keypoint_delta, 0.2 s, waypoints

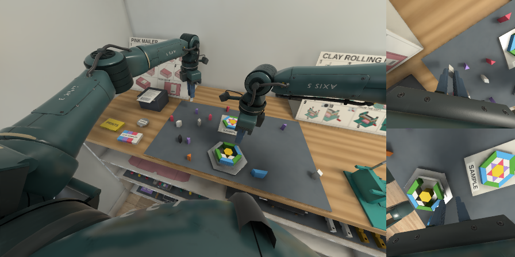R 165 345 306, 0 100 0, 41 0 91, 25. L -9 321 562, 2 100 2, 46 1 -89, 13. Base. Camera 419, 0 70 71, 100 0 0

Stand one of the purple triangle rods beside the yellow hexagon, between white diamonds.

R546501520495500503505500497 L521497457499500504501500496
